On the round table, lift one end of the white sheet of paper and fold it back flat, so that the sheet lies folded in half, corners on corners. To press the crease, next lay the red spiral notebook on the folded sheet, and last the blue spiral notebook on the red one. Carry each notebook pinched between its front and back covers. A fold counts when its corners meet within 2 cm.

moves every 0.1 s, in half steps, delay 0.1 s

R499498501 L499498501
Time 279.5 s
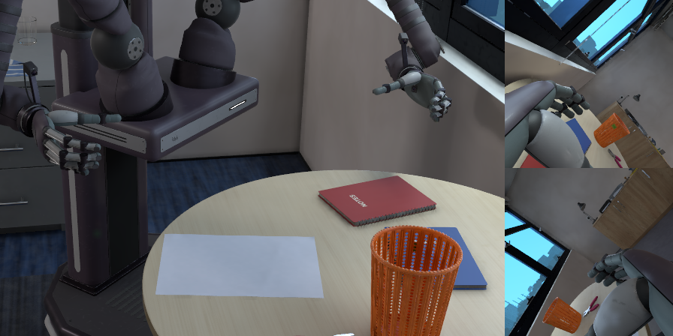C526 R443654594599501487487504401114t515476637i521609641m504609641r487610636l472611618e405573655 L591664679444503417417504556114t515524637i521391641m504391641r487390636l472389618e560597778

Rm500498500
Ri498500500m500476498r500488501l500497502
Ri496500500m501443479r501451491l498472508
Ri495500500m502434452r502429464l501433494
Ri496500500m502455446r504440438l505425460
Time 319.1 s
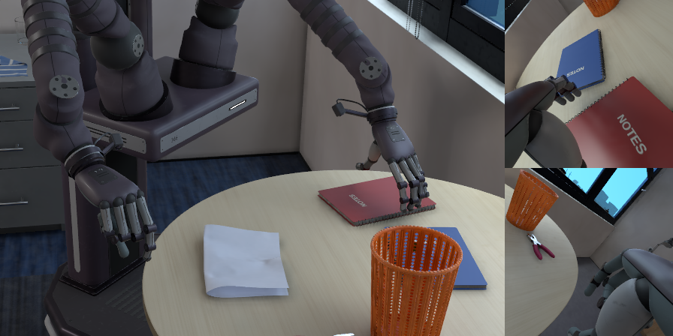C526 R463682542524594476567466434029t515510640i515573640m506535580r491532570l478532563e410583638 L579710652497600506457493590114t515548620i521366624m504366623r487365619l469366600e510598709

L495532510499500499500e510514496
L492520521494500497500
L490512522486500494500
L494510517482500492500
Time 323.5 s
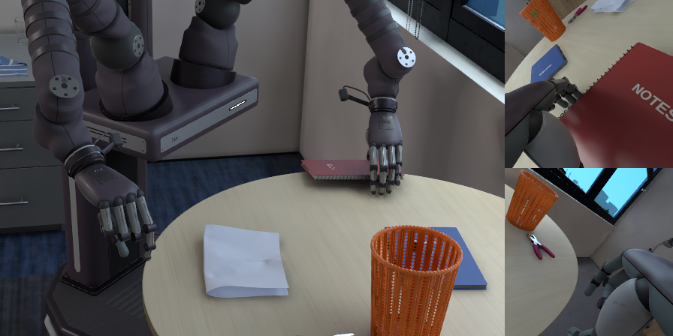C526 R462682542524594476567466434029t515510640i515573640m506535580r491532570l478532563e410583638 L579715684500600498503502600114t515546622i521370627m504369626r487370623l470372606e538588737

L501496489t502503495i500497497r500497497
L500492492t503502497l500496496
L499490493l500497497e492498491
L500486497t499502498e492496494
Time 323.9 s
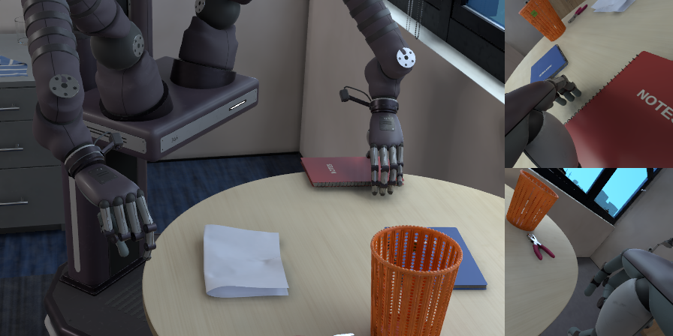C526 R463682542524594476567466434029t515510640i515573640m506535580r491532570l478532563e410583638 L579714682500600499503501600114t519548618i521366623m504366623r487366619l469368602e537588735

L499484499497500500500t498502499
L500480503t499502499
L500474503494500500500t501501501
R499498501 L500470506494500500500t501500501
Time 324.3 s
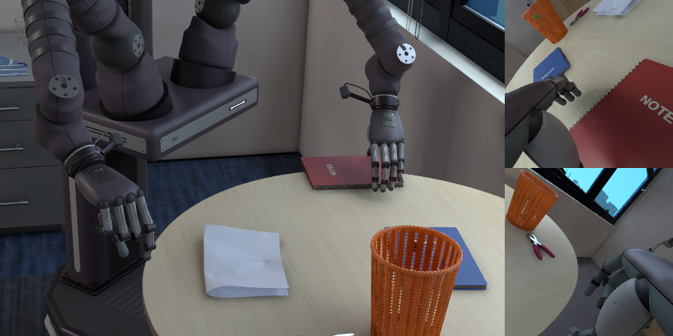C526 R463682542524594476567466434029t515510640i515573640m506535580r491532570l478532563e410583638 L579711681500600498503502600114t518548619i521366623m504366623r487366619l469366600e535587736

L500472506493500501500
Lt497500500
hold
Lt497500500
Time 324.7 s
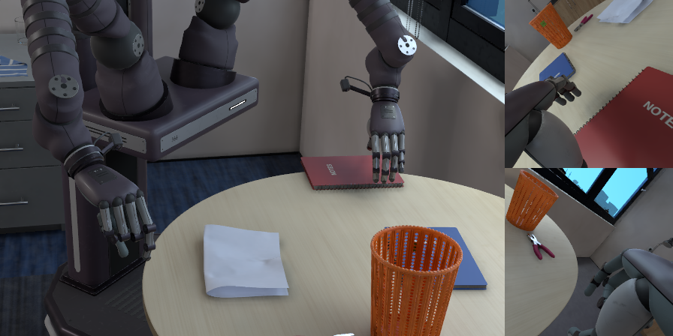C526 R462682542524594476567466434029t515510640i515573640m506535580r491532570l478532563e410583638 L579708681500600495504505600114t516548620i521366623m504366623r487366619l469366600e535585739

hold
hold
L475490523490490498500t500499501i500501500m500501500r500502502l500502502
L451482542477480499500t500495504i500504502m500502501r500505504l501504504e509462584
L433478558469474498500t500496504i500501500m500501500e516456615
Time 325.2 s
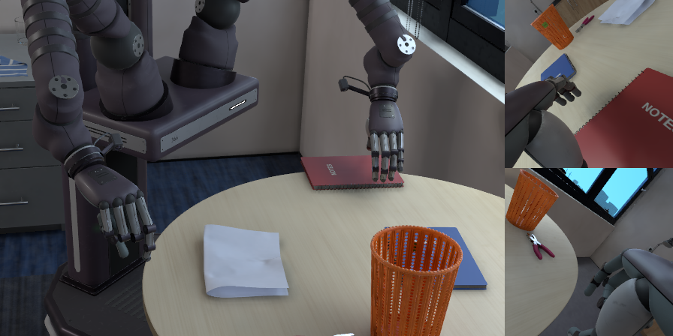C526 R463682542524594476567466434029t515510640i515573640m506535580r491532570l478532563e410583638 L576707684500599490499510599114t515547621i521368624m504367623r487368621l469368602e536582744

L435480556466474498500t500495504i500503502m500502501r500504503l501503503e519470610
R500498503 L451488547468482497500t500501500i500503503m500504504r500504504l501504503
L471496540469490496500t500494505i500509508m500510509r500505504l501504504
L487504533469496496500t500492507i500510509m500511510r500505504l501504504
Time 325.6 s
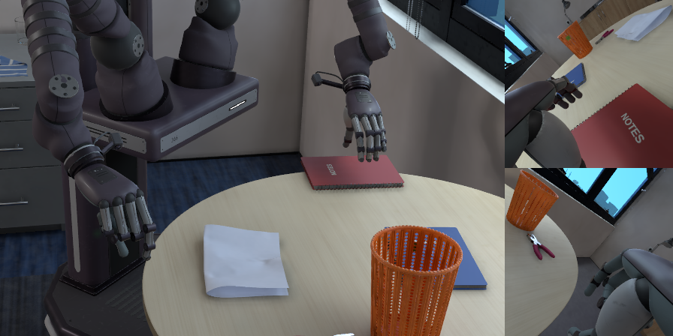C526 R462682542524594476567466434029t515510640i515573640m506535580r491532570l478532563e410583638 L568704691504596474488527596114t515544624i521371626m504370626r487373625l470373606e538578758

L493508531469498496500t500495504i500501500m500500499r500502501l500502502
L494510529469500496500t500491505i500504501m500501499r500503502l501504503
L496508528469500496500t500499501i500510507m500511507r500510507l501510507
L496508528472500496500t500493504i500509507m500510508r500511507l501507505
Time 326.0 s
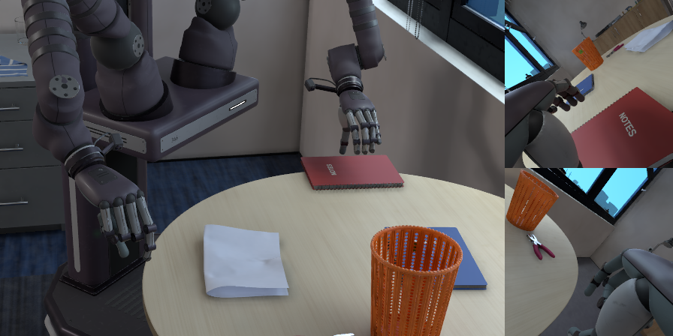C526 R463682542524594476567466434029t515510640i515573640m506535580r491532570l478532563e410583638 L567705695507589455488545588114t515533632i521380633m504378632r487379630l471381613e546583764

L497510527472500496500t500494504i500510507m500511508r500512506l501509506
L496510525473500497500t500492505r500506503
L496510522476500497500i500510502m500510502r500505501l501506503
L496510520476500497500t500494503i500505501m500506501r500506500l500502501e536544497
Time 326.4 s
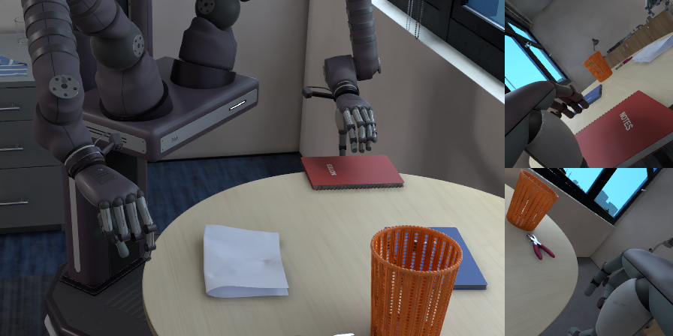C526 R463682542524594476567466434029t515510640i515573640m506535580r491532570l478532563e410583638 L566707698508581442489559580114t515526637i521391640m504390640r487391636l472391619e553590766

L496510517478500496500t500491503i500506501m500510501r500510500l500505502e531544483
L498510515479500498500t500490502i500506500m500506500r500506500l500506501e525544462
L498510513480500496500t500492501i500511500m500510500r500506500l500507501e516544443
L498510510482500498500t500495500i500504500m500505500r500505500l500504500e512544435
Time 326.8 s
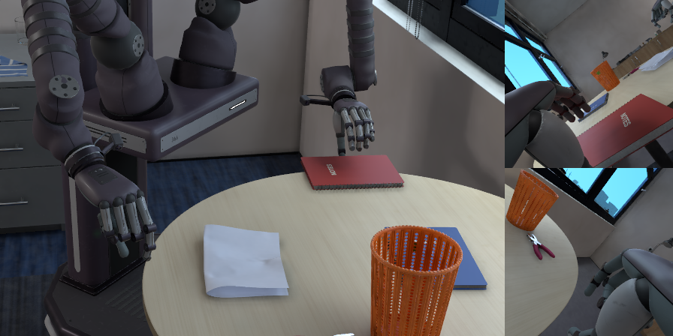C526 R463682542524594476567466434029t515510640i515573640m506535580r491532570l478532563e410583638 L566708700509574433489567573102t515516640i521399641m504400640r487399636l472397621e557596764

L498510507483500496500t500494500i500509500m500510500r500511500l500509500e509544438
L500510506483500496500t500494500i500505500m500505500r500505500l500504500e510546445
L500510506483500496500t500489500i500510500m500510500r500509500l500508499e511544455
L500510503485500498500t500495500i500505500m500505500r500505500l500504499e509544459
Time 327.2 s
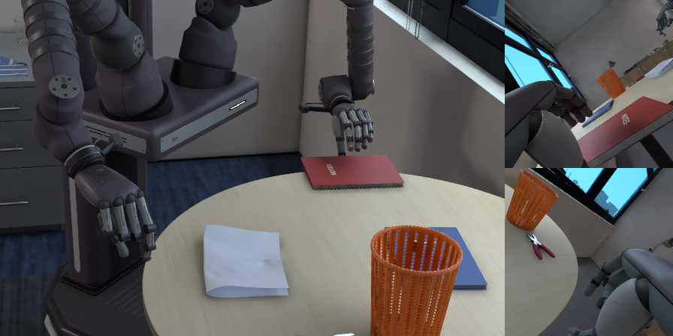C526 R463682542524594476567466434029t515510640i515573640m506535580r491532570l478532563e410583638 L566709701510566425491575565082t515507640i521409641m504410641r487409636l472406621e559605752

L499510501487500498500t500491500i500510500m500510500r500510500l500509500e507540466
L499510499487500498500t500495500i500505500m500505500r500505500e507538469
L499508499487500498500t500490500i500510500m500505500r500510500l500511500e507536475
L500508497487500498500t500492500i500505500m500505500r500505500l500505500e507536478
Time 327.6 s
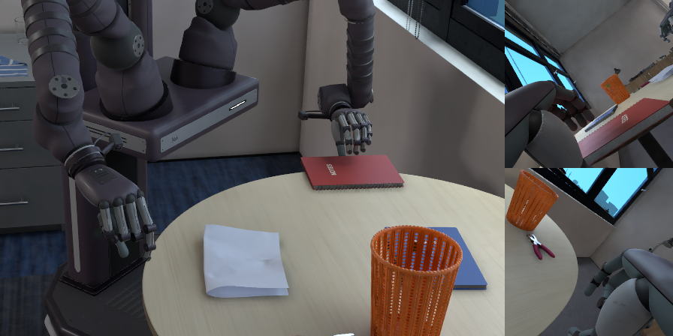C526 R462682542524594476567466434029t515510640i515573640m506535580r491532570l478532563e410583638 L566711700511560421492580559064t515498640i521419641m504419641r487419636l472416621e560612746

L500508497489500499500t500493500i500510500m500511500r500510500l500509500e506534483
L499510499490500498500t500493500i500505500m500505500r500505500l500505500e505534482
L500510500489500497500t500493500i500510500m500505500r500505500l500510500e505534482
L500508500489500497500t500493500i500505500m500505500r500505500l500505500e505536485
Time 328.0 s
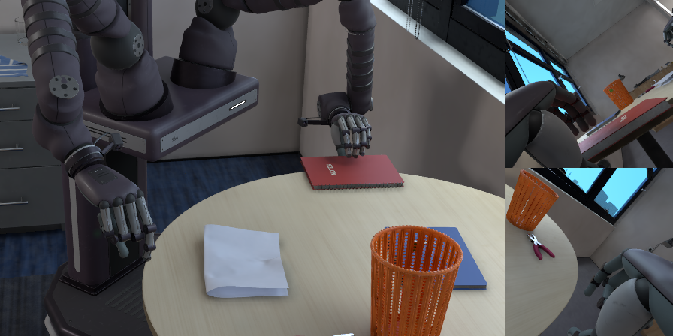C526 R462682542524594476567466434029t515510640i515573640m506535580r491532570l478532563e410583638 L566712699511555417493584554045t515488640i521428641m504426641r488427636l472425621e561617743

L500508500489500499500t500494500i500505500r500505500l500505500e505534487
L500504500492500500500t500501500i500502500m500505500r500504500
Lt500498500r500502500
Lt500496499i500504499m500502499
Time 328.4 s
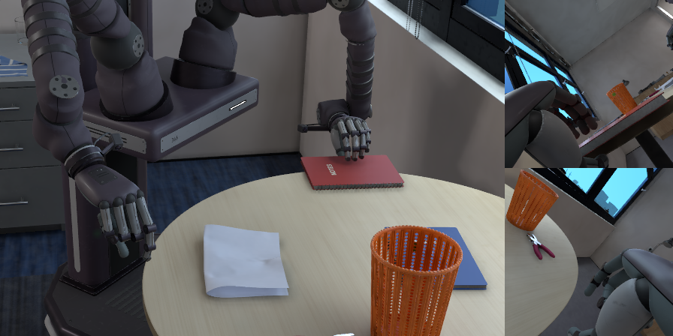C526 R463682542524594476567466434029t515510640i515573640m506535580r491532570l478532563e410583638 L566713699512550414493586550036t515484640i521433641m504433641r488432636l473430621e561621742

Lt500496500i500505500m500505500r500504500l500505500
Lt500496500i500505500r500505500
Lt500496500i500504500m500504500r500505500l500505500
Lt500496500i500505500m500505500r500505500l500505500
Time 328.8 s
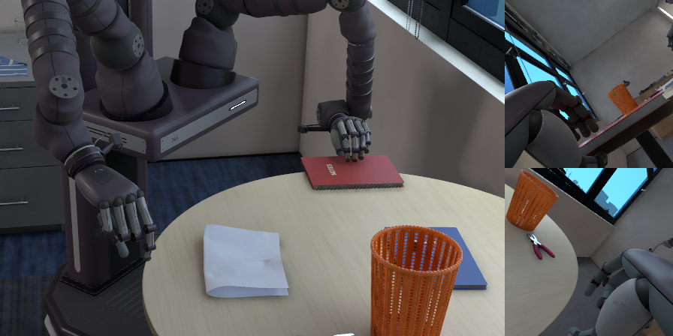C526 R463682542524594476567466434029t515510640i515573640m506535580r491532570l478532563e410583638 L566713699512550414493587549025t515479640i521439640m504438641r488437636l473435621e561622742

Lt500496500i500505500m500505500r500505500l500505500
Lt500496500i500504500m500505500r500505500l500505500
Lt499496500i501500500m500505500r500505500l500505500
Lt499496500i500499500m499500500r500505500l500505500
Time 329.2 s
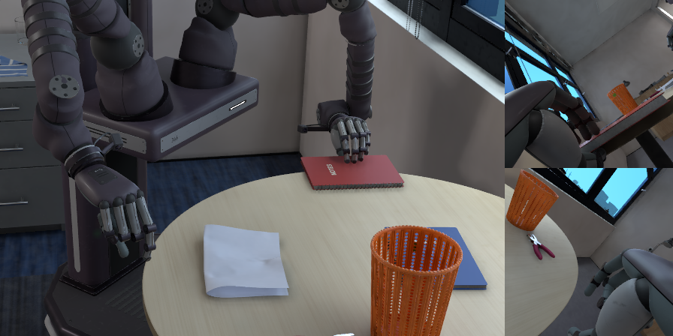C526 R462682542524594476567466434029t515510640i515573640m506535580r491532570l478532563e410583638 L566713699512550414493587549017t515475640i521442641m504442641r488444636l472441621e561622742

Lt500496499i500504499m500502499r500505500l500504500
Lt501485496i499510497m500505497r500503500
Lt502476491i499515494m500508496r501504498
Lt502474491m500508496r501505498
Lt502474491i498514494m500509496l500501500
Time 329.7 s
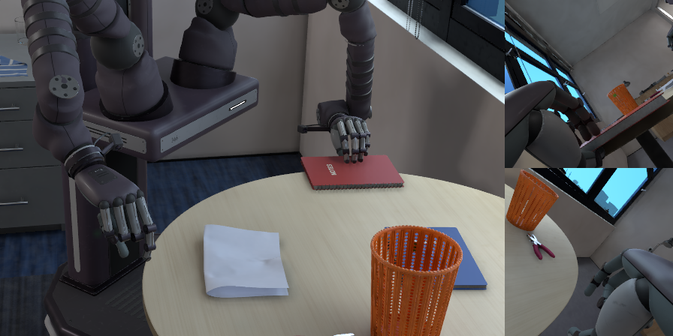C526 R463682542524594476567466434029t515510640i515573640m506535580r491532570l478532563e410583638 L566713699512549414494587549013t515472639i521444640m504443640r487445636l473445621e561622742

Lt502475492
Lr501505498
Li499515494
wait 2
L502472496507500502500
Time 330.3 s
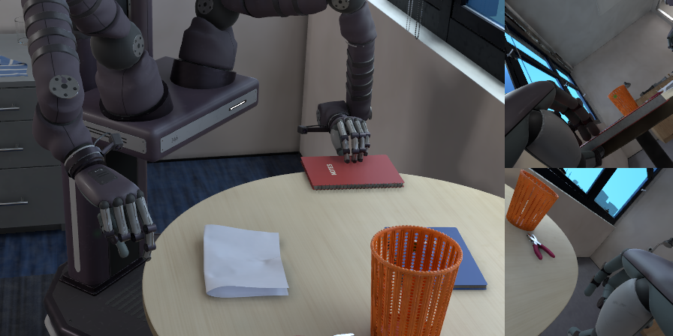C526 R462682542524594476567466434029t515510640i515573640m506535580r491532570l478532563e410583638 L566713699512549413494587548013t515471639i520444640m504443640r488445636l473446621e562622742

L503444489511500503500
L504416480514498504500
L503406473514498504500
L505402463515500502500i499512495m501506498r500504498e430374507
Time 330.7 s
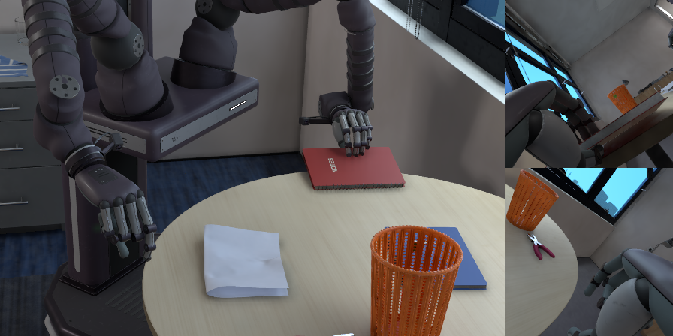C526 R463682542524594476567466434029t515510640i515573640m506535580r491532570l478532563e410583638 L567704697512553416493585553009t515470639i520446640m504445639r488447636l473446621e556607743

L507402451515500502500e420378505
L506404438515500502500e412384507
L502408428514500504500t502479493i500514494r501506497e410396511
L490420420513500502500
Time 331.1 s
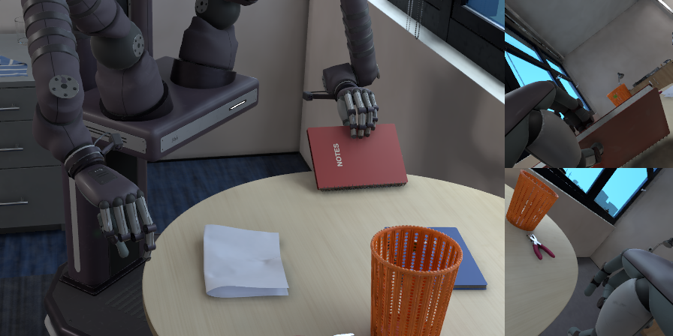C526 R462682542524594476567466434029t515510640i515573640m506535580r491532570l478532563e410583638 L568691689511560421492580560007t516468638i520445641m504446640r488447636l473446621e546592743

L476434411510502502500t500481493i499516492
L459454405507502502500
L447468400
L437478398503502500500
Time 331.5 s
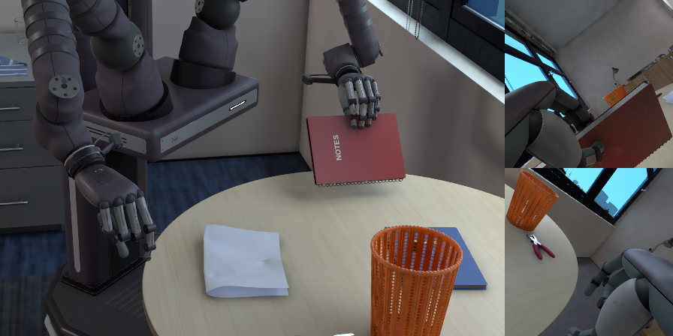C526 R463682542524594476567466434029t515510640i515573640m506535580r491532570l478532563e410583638 L564680675509566426491575566007t517467638i521445641m504446640r488448635l473446621e532579744

L433484396t498481494r500503499
L433488396501504499500e454496455
L433488396501504499500
L432488395501504499500
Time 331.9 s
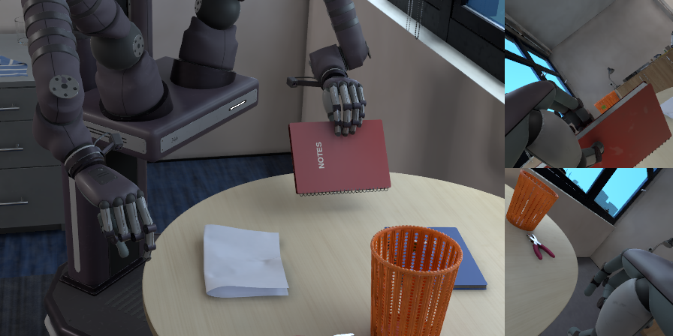C526 R462682542524594476567466434029t515510640i515573640m506535580r491532570l478532563e411583638 L553677657508568427492574567007t517468638i520445641m504446640r488448635l473446621e525577739

L433488396r501505498
L433492396501502501500
L433492396501504501500
L433494396
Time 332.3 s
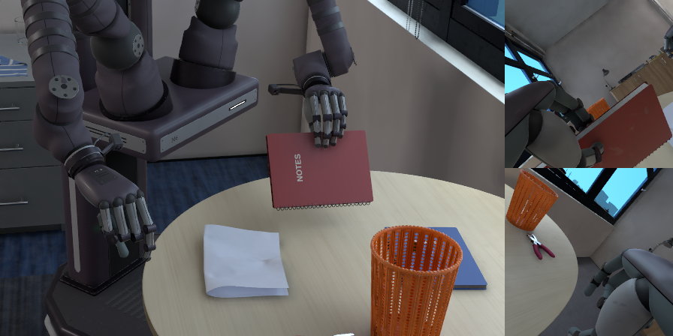C526 R462682542524594476567466434029t515510640i515573640m506535580r491532570l478532563e410583638 L540676637507569428493572569007t516468638i520445640m504446640r488448635l473446621e515578730

L433492396501504499500
L433494396
L433494396501502499500
L430496396501502499500t498480493m500504499
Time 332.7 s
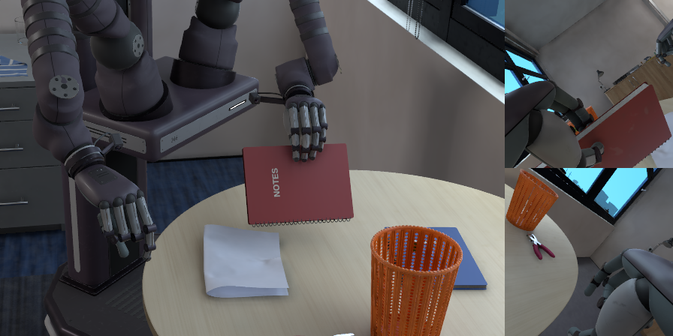C526 R462682542524594476567466434029t515510640i515573640m506535580r491532570l478532563e410583638 L529676619505570429495571570007t516468638i520445640m504446640r488448635l473446621e508582723

L433496396500504500500
L433498396500504500500e440540443
L434498395500504500500e439544445
L432498395503502500500
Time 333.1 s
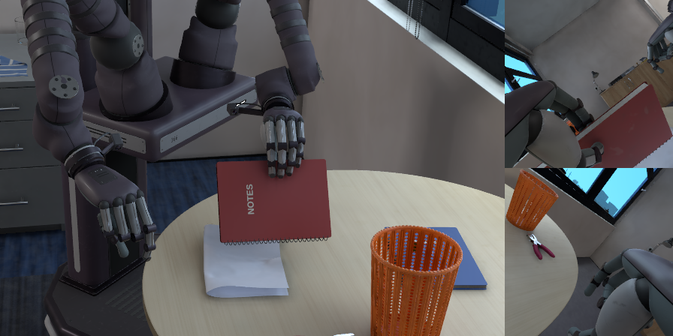C526 R463682542524594476567466434029t515510640i515573640m506535580r491532570l478532563e410583638 L517676601504571430496570571007t516468638i520445640m504446640r488448636l473446621e499588714

L437496401e451548452
L455496433500502500500e463536466
Lt497481494
L496496493
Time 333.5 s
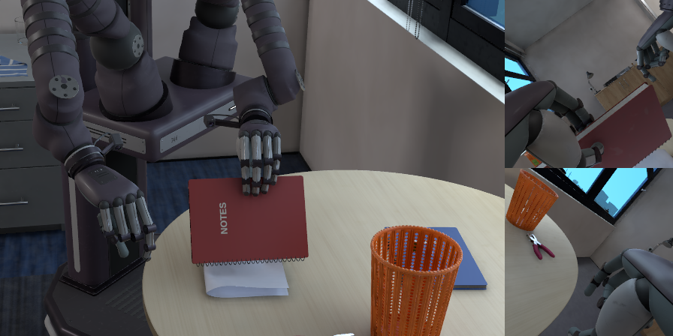C526 R462682542524594476567466434029t515510640i515573640m506535580r491532570l478532563e410583638 L506677586502573431497569573007t516468638i520445640m504446640r488448636l473446621e493594708

L501494501
hold
hold
hold
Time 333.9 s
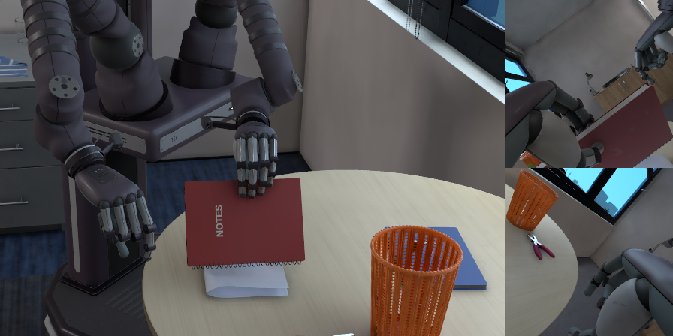C526 R463682542524594476567466434029t515510640i515573640m506535580r491532570l478532563e410583638 L506677585502572431497569572007t516469638i520446640m504447640r488448636l473446621e493594708

L500520503
L500542503
L500562506
L499562511496500498500
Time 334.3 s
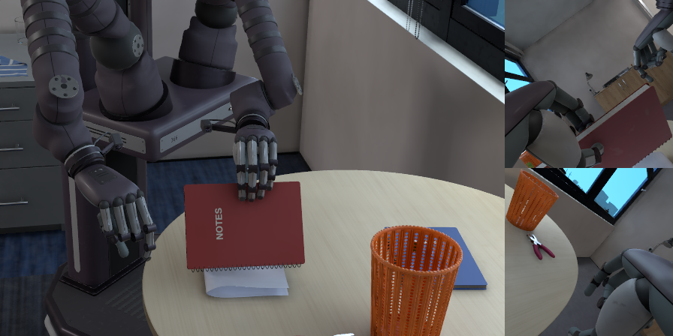C526 R462682542524594476567466434029t515510640i515573640m506535580r491532570l478532563e410583638 L506681585502572431497569572007t515469638i520446640m504447640r488448636l473446621e492597706

L496558528494500500500
L494554544492500500500t497482494i500513494m500503498r500505497
L495552551t497485495i500511495m500502499e520518492
L495554548497500500500t497489497i500507497m500501499r500503498e538518495
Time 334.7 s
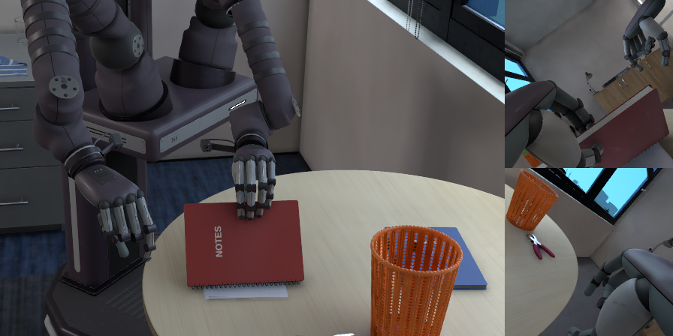C526 R463682542524594476567466434029t515510640i515573640m506535580r491532570l478532563e410583638 L506690588502571429497571571008t515469639i521447640m504447640r488449635l473446621e491601703

L495548537506500500500t499496499i499502500m500500501r501500500
L496536525511500501500t500500499i499497501m500498501r500498501l500499500
L495524515514500501500t501501499i499495501m500496501r500495501l500496500e487500498
L495518510517500501500t501497499i500499500m500499500r500498501l500499500e477496499
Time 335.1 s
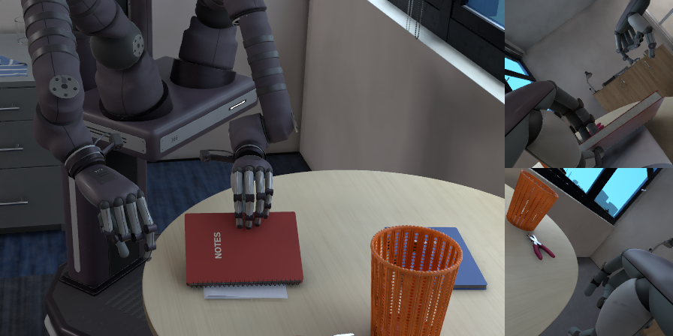C526 R463682542524594476567466434029t515510640i515573640m506535580r491532570l478532563e410583638 L505698595503571430497570571011t514473640i520447640m504446641r488449635l473446621e496603703

L495514507520500501500t501499500i500498500m500498500r500498500l500498500e473494500
L500512506523500501500t500504500i500494500m500493500r500491500l500491500e477492502
L498510507525500501500t500516500i500481501m500484500r500486500l500481500e476490503
L498510507528500501500t500508500i501489501m500492500r500492501l500492500e477488505
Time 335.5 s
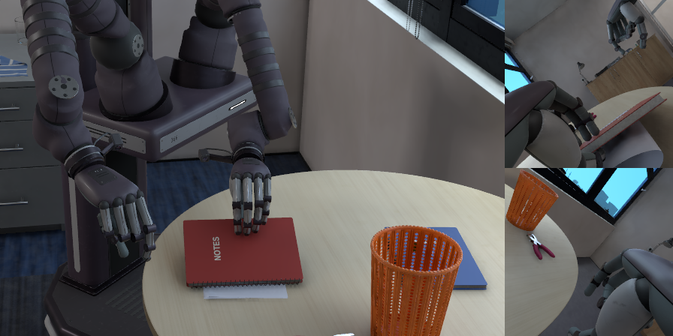C526 R462682542524594476567466434029t515510640i515573640m506535580r491532570l478532563e410583638 L505703597502580439497561579022t515477639i520440640m504440641r488441635l472439621e491602703

L495508507531500502500t501517499i501485500m500487499r500485501l500489500e490488507
L497506508531500502500i500495500m500494500r500490500l500492500
L498502518528498501500t501520498i500488500m500486500r500488500l500483500
L497492527523498501500i500493500m500491500r500490500l500489500
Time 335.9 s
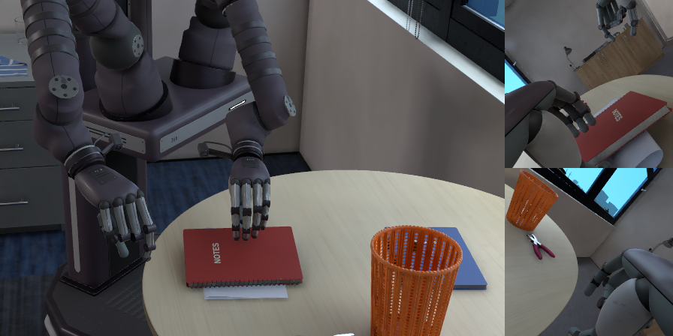C526 R462682542524594476567466434029t515510640i515573640m506535580r491532570l478532563e411583638 L504705598501588452497548588055t516495639i521424640m504426640r488426636l472425621e490600704

L496474525517500501500t499509500i500489500m500488500r500487500l500488499
L495454521513500499500t499501501i500492500m500491500r500489500l500492499
L498430510510500499500t499502502i500490500m500490500r500490500l500490500
L498420504508500500500i500494500m500494500r500494500l500495500
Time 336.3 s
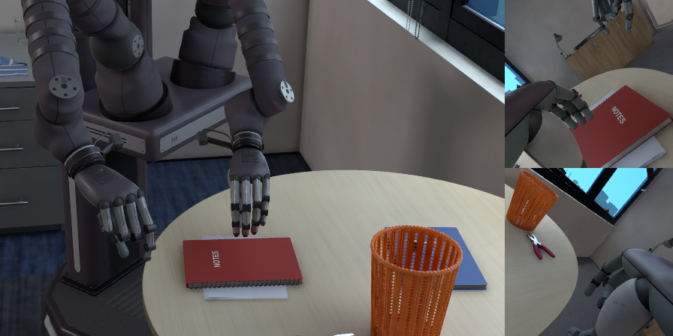C526 R463682542524594476567466434029t515510640i515573640m506535580r491532570l478532563e411583638 L504702602501593462496538593080t515508638i521413641m504413641r488412636l472410621e494595708

L500436500l500497500
L501464501
hold
hold
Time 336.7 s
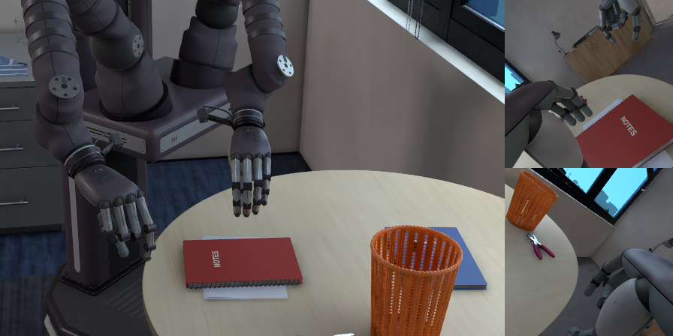C526 R463682542524594476567466434029t515510640i515573640m506535580r491532570l478532563e411583638 L504692602501594466496534594088t515510640i521407641m504407641r488407636l472404621e501589713

hold
Rt500498500i500504500m500500501
Rt499485502i501519499m499502511r500500506l500499501
Rt500467498i502534496m498529540r498509530l499496517
Rt500451486i505550486m497570547r496549554l493521551
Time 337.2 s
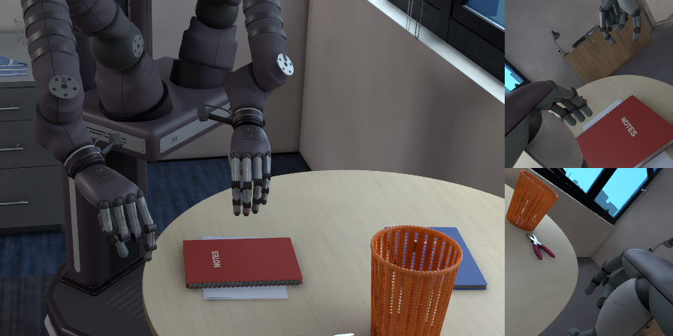C526 R462682542524594476567466434044t515501641i515585640m506536587r491532574l478531564e411583638 L504692602501594466496534594088t515510640i521407641m504407641r488407636l472404621e501589713

Rt501461482m499592528r496593543l488571553
Rt500475483i504521490r499582519l492604516
Rt500489490i502510494m500531494r500547497l497579487
Rt503495495m500510496r501517494l503530484
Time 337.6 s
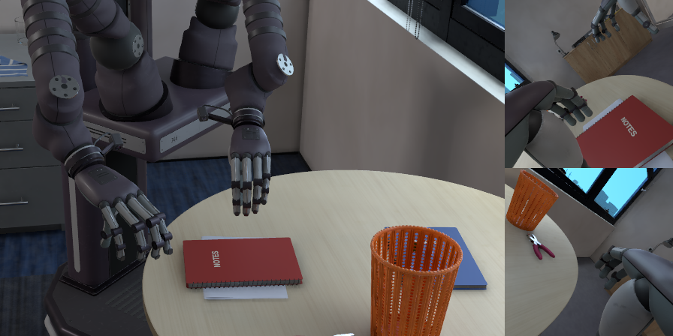C526 R463682542524594476567466435114t515454623i521629627m504628625r488620625l467616615e411583638 L504692602501594466496534594088t515510640i521407641m504407641r488407636l472404621e501589713

Rt500498498r500511495l502507493
R521498511500496500500 L518496514
R558498528500490503500t498500500l500504496 L552494537499498499500e525486518
R597498544498484504500l499504496 L586492557497494500500e538478530
